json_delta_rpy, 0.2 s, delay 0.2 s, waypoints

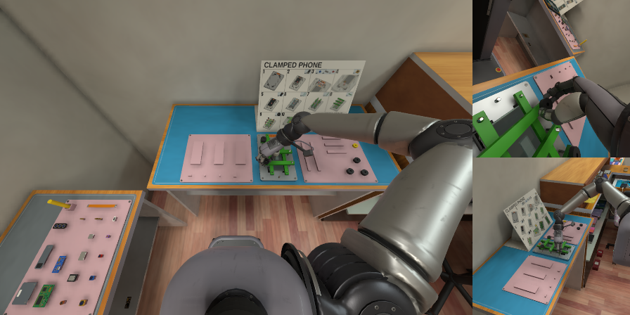R 430 -121 56, 0 -1 -100, -27 96 -1, 17, tips 12 24 104, 20 53 105, 5 55 105, -9 35 47. Base. Head 0 59. Camera 118 -2 602, 52 0 -86, 0 -100 0

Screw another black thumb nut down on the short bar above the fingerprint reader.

{"arm": {"position": {"x": -0.3, "y": 1.5, "z": 1.2}, "rotation": {"roll": 0.6, "pitch": 0.4, "yaw": -61.4}, "grip": 0.03, "thumb": {"thumb_x": 1.1, "thumb_y": 15.8, "thumb_z": -4.9}, "index": {"index_x": -1.3, "index_y": -7.2, "index_z": -2.1}, "middle": {"middle_x": -0.2, "middle_y": -8.9, "middle_z": -3.3}, "ring": {"ring_x": 0.0, "ring_y": 0.2, "ring_z": -0.5}}, "base": {"forward": 0.8, "left": -0.7, "turn_left": 0.0}, "head": {"pan": -0.6, "tilt": -0.1}}
